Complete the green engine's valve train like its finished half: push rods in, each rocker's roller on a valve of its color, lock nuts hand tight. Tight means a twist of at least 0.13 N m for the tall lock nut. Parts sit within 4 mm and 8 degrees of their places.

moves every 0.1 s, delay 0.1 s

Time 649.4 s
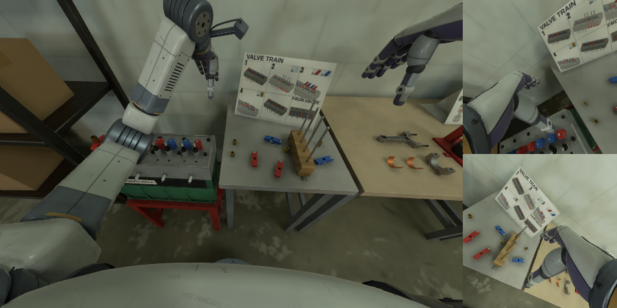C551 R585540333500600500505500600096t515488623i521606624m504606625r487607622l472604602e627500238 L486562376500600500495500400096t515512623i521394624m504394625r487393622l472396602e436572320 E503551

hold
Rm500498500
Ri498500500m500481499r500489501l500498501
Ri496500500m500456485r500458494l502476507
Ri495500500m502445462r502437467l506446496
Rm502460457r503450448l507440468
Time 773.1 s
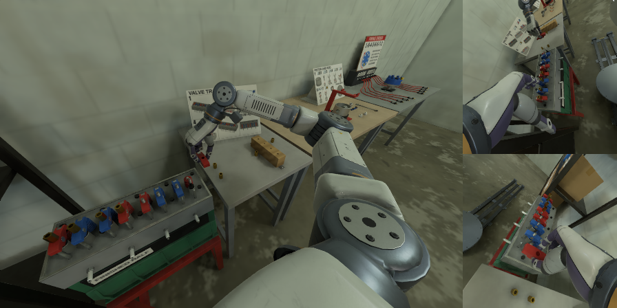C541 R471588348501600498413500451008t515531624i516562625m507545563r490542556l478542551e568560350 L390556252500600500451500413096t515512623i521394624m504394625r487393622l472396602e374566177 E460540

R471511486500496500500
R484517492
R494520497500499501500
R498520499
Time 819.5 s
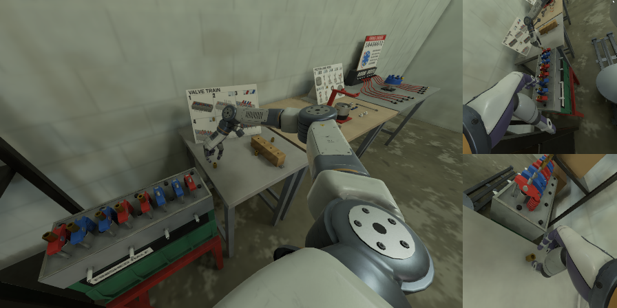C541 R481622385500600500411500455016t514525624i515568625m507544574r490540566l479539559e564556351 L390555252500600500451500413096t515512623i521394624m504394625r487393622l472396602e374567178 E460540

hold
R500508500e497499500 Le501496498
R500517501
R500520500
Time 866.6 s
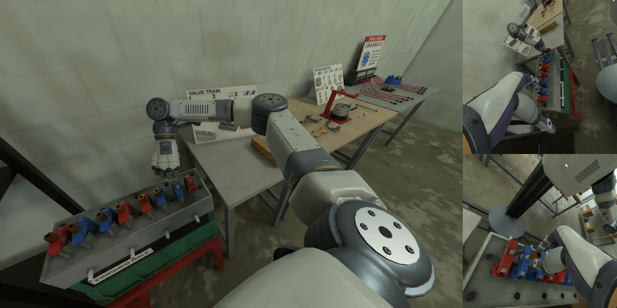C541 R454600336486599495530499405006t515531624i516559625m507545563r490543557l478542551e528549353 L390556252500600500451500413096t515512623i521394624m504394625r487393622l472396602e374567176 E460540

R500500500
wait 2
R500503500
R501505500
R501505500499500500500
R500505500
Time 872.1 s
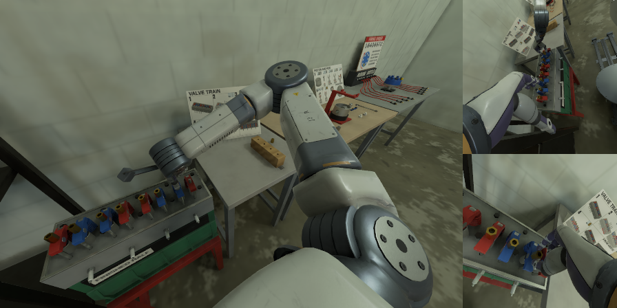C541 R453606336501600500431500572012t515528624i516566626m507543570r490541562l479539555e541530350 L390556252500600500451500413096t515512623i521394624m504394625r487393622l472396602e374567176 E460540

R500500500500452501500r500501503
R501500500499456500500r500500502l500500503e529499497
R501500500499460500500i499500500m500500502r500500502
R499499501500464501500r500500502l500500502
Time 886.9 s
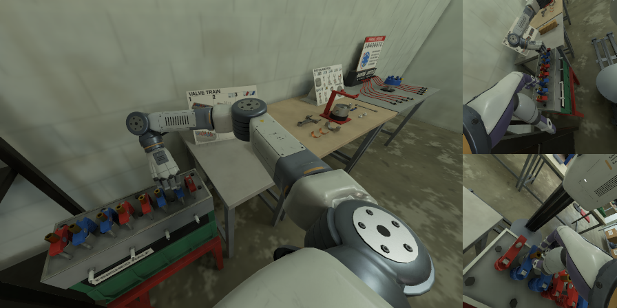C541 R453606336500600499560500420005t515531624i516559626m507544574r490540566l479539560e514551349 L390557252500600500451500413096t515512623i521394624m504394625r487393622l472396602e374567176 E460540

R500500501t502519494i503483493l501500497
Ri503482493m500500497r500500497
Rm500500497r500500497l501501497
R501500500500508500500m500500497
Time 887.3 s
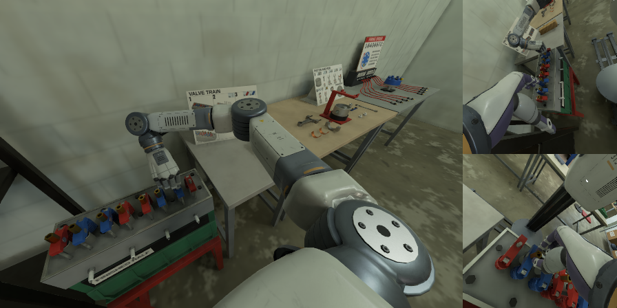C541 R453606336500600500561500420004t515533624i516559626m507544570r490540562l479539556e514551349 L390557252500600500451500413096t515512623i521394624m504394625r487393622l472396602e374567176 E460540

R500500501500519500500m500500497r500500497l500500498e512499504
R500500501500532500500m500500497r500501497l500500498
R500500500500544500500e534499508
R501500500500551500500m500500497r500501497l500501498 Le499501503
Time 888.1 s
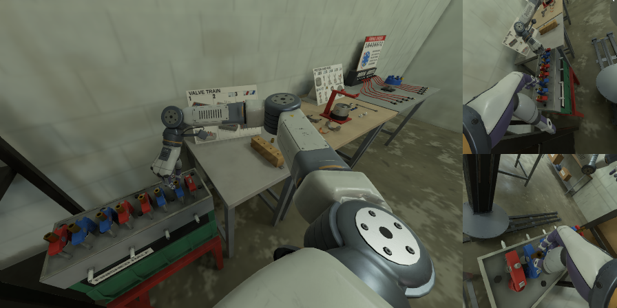C541 R453606336501600501440501420004t513533624i516559626m507545564r490542557l478541551e543549354 L390556252500600500451500413096t515512623i521394624m504394625r487393622l472396602e374567176 E460540

R501500500500550501500
R501500500500546501500t505517495r499501499e528475494
R501500500500539501500
R501500499500535501500
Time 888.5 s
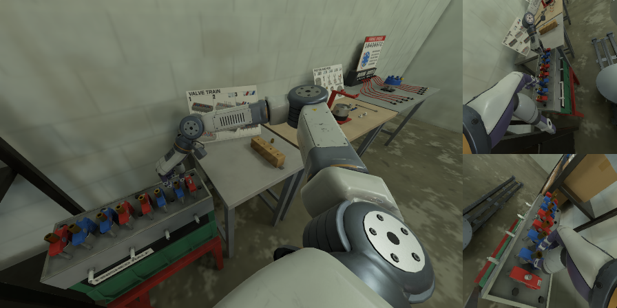C541 R453606337501600500404501471004t514533624i516559626m507545563r490542556l478542551e554540352 L390556252500600500451500413096t515512623i521394624m504394625r487393622l472396602e374567176 E460540

R501500499500534501500
R501500499500533500500e502490498
R501500498500532499500e500507502
R501501498500535500500e498522505
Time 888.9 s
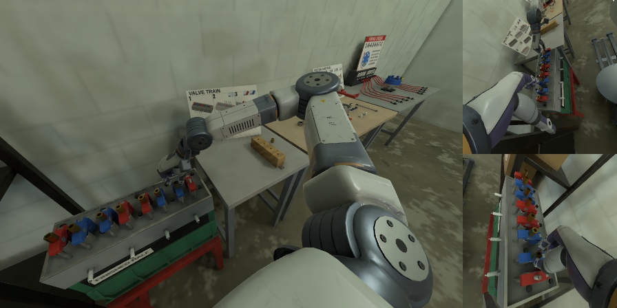C541 R453606337501600500401501512004t513533624i516559626m507545563r490542556l478542551e556537351 L390557252500600500451500413096t515512623i521394624m504394625r487393622l472396602e374567176 E460540

R501500499500542500500e487520505
R501500499500548500500t506517494r500501500
R500500498501551500500
R500500498501552500500
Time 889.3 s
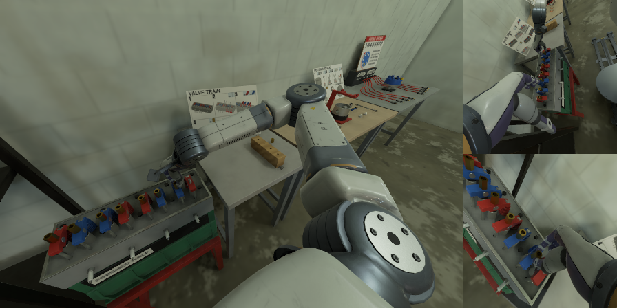C541 R454606337500600499436501577004t515533624i516560626m507545563r490543556l478542551e547542353 L390556252500600500451500413096t515512623i521394624m504394625r487393622l472396602e374567176 E460540

R499500498501553500500e445494498
R499500498500552499500e445489494
R499500498500552499500e447493491
R499500498501549499500e453487488
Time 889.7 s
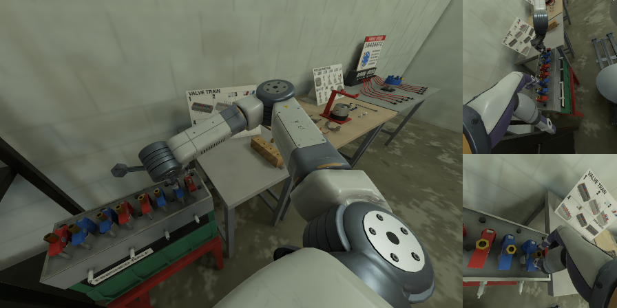C541 R454606337499600499498501600004t515533624i516559626m507545563r490543556l478542551e525540351 L390557252500600500451500413096t515512623i521394624m504394625r487393622l472396602e374567176 E460540

R499500498501540499500e461479485
R499500499500529499500t503511497i502488496e474478487
R499499499500515499500t501503499i501497499
R499500499500501499500t500498500i500501500
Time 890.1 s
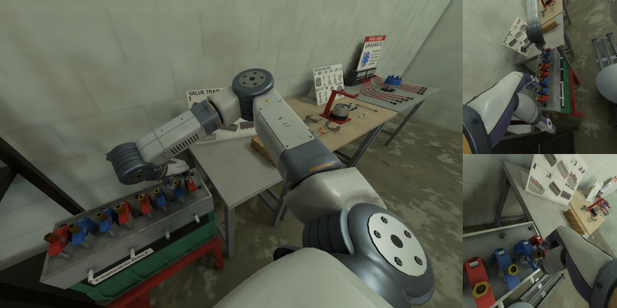C541 R454606336500600500540500592005t515533624i516561626m507545563r490543556l478542551e514533346 L390556252500600500451500413096t515512623i521394624m504394625r487393622l472396602e374567176 E460540

R499500500500486500500t500496500i499503500
R499500500500474500500t500494500i499505499m500500501r500499501l500500501
R500500500500461500500i499505499m500498504r500498503e528494506
R501500500500453500500t500498500i500503499m500497505r500497504l501498505
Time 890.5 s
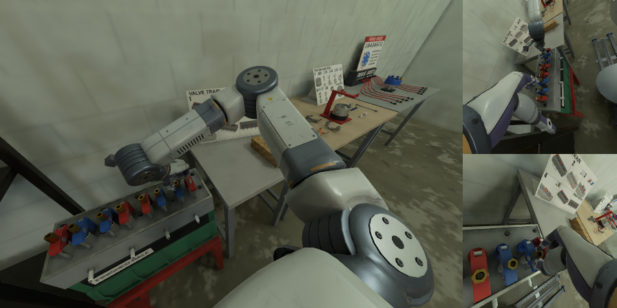C541 R453606336500600500506500600012t515528624i515566625m507544564r490542557l478542552e521531348 L390557252500600500451500413096t515512623i521394624m504394625r487393622l472396602e374567176 E460540

R501499500500449500500m499500505r500499506l500499503e547498508
R501500500500448501500i500499500m499500504l501497504
R500500500500448501500r500499503l501498503e552504504
R500500500500449501500m500500502r500500502l501499503
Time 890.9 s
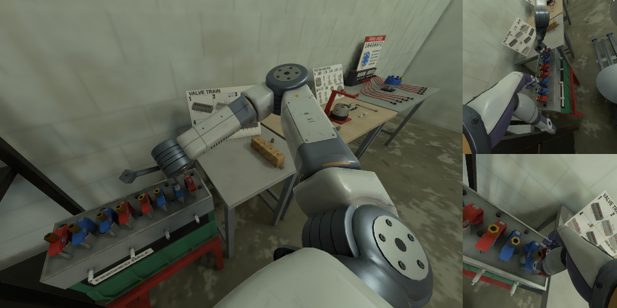C541 R453606336501600500429500571012t515527624i515567625m506543570r490540564l479538557e541532351 L390556252500600500451500413096t515512623i521394624m504394625r487393622l472396602e374567176 E460540

R500499500500453501500m500500502r500500502
R500500500499457500500m500500502r500500502e528498497
R500500500499461500500m500500502l500501501
R499499501499466501500m500500502
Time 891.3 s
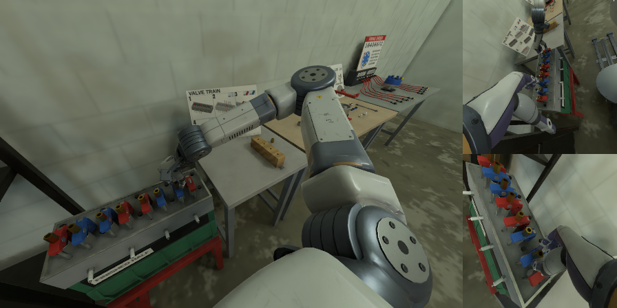C541 R454606336501600500403501523012t515527624i515566625m506543572r490540566l479539559e553532350 L390556252500600500451500413096t515512623i521394624m504394625r487393622l472396602e374567176 E460540

R500499501499469501500
R500500501500468501500m500501502e506518504
R499500501500467501500e503534507
R499501500500466500500e498540507
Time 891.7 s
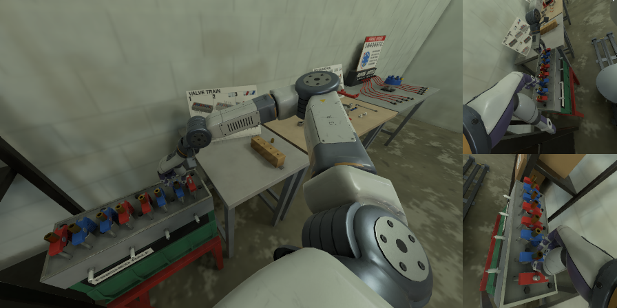C541 R453606336500600500403500477012t515527624i515566625m506543574r490540566l479539559e555539352 L390557252500600500451500413096t515512623i521394624m504394625r487393622l472396602e374567176 E460540

R500501500500463500500e491536506
R500500500500457500500
R500500500500452500500
R499501499500449500500
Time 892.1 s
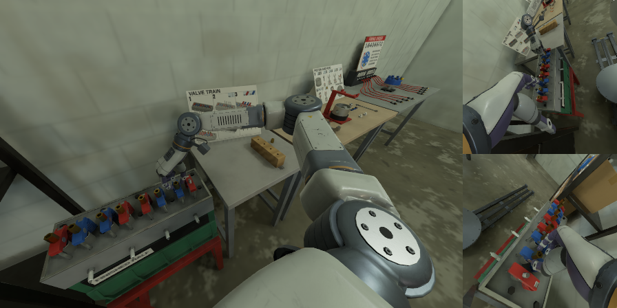C541 R453606336500600500441500420012t515527624i515566625m506543574r490540566l479539559e548551354 L390557252500600500451500413096t515512623i521394624m504394625r487393622l472396602e374567176 E460540

R499500500500448500500e456507500
R499500500500448500500
R500500500500448500500e450498495
R500500500501448499500e452492492 Le500500501
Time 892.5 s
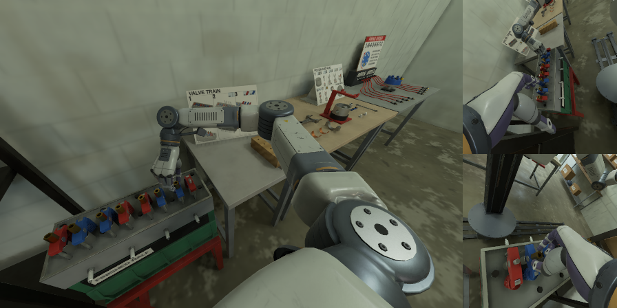C541 R453607336499600499503499400012t515527624i515566625m506543574r490540566l479539559e529554353 L390557252500600500451500413096t515512623i521394624m504394625r487393622l472396602e374567176 E460540

R500500500502452499500t500504500i500496500
R499501500501461499500
R499500501501472499500t500504500i500496500e479496493
R500500501501484500500t500499500i500496500
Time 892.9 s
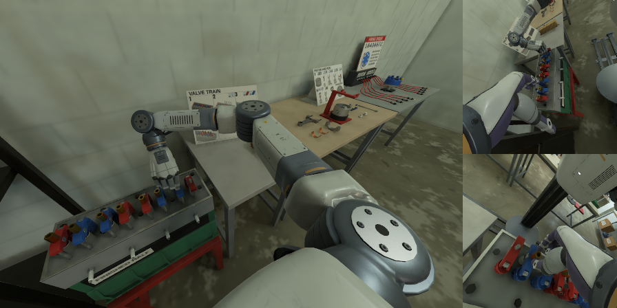C541 R453606336500600499559499420007t515531624i515562625m506543574r490540566l479539559e515552349 L390557252500600500451500413096t515512623i521394624m504394625r487393622l472396602e374567176 E460540

R501500501501492500500i500496500
Ri500495500
Rt500501500i500499500
Rt501508498i501493497m500500499r500500499l500500499
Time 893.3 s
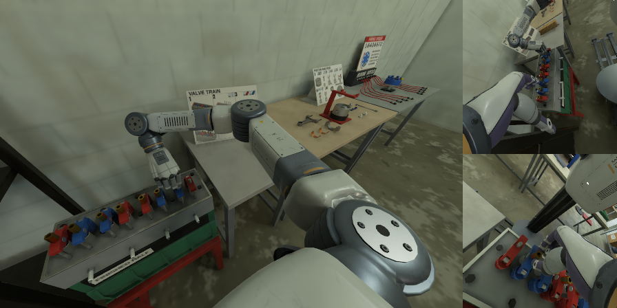C541 R453606336500600499563499422008t515529624i515560626m506543574r490540566l479539559e514552349 L390556252500600500451500413096t515512623i521394624m504394625r487393622l472396602e374567176 E460540

Rt501514496i502487495m500500497r500500497l501500497
Rt502516495i503484494
Rt502516495i503483493m500500497r500500497l501501497
R500499500501509500500t503524491i505475489m500500497r500500497
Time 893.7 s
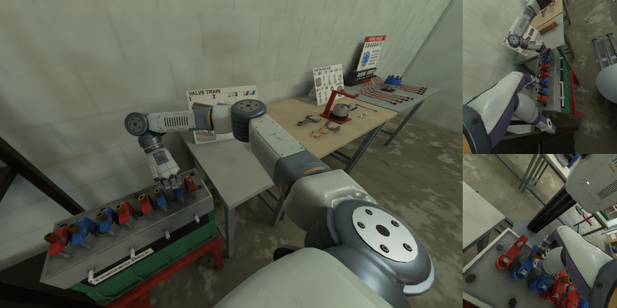C541 R453606336500600499563500422004t515532623i516559625m506544571r490540563l479540556e514552349 L390557252500600500451500413096t515512623i521394624m504394625r487393622l472396602e374567176 E460540

R500499500501521500500t503525490i505475488m500500497l500500498
R500500501500534500500i505474488m500500497r500500497l500500498e524500507
R500500501499544500500t503525490m500500497l500500498
R500500501500550500500m500500497r500501497l500501498e541501509
